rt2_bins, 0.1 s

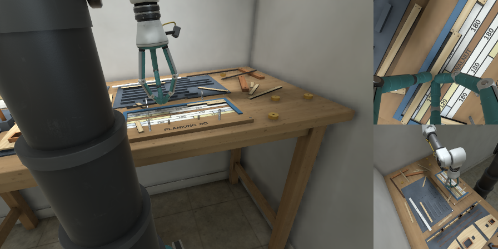R 274 -162 867, 0 -4 -100, -99 10 0, 2, tips 0 -13 199, 5 1 199, -3 1 199. Base. Camera -240 -78 1070, 84 -25 -49, -32 -95 -6

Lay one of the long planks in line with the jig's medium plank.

0 128 128 125 128 128 128 243 128 128 128 128 128 128 128 128 128 128 128 128
